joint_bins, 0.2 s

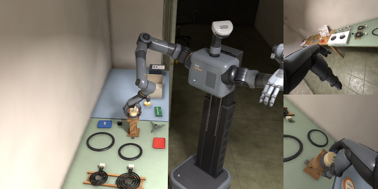R joints 104 70 -116 109 -115 68 -68, 539 -246 161, 0 0 -100, 72 -70 0, 69, tips 17 4 124, 27 89 125, 6 89 125, -13 40 66. L joints -48 87 97 109 106 -100 12, 339 503 547, 0 0 -100, -100 0 0, 96, tips 17 13 122, 29 -106 123, 6 -107 125, -18 -107 121. Torso joints 749. Camera 1549 922 1250, -58 -62 -52, -73 68 0

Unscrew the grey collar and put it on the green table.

120 105 138 101 158 167 177 182 128 128 128 128 128 128 128 128 128 128 128 128 128 128 128 128 128 128 128 255 128 128 128 128 128 128 128 128 128 128 128 128 128
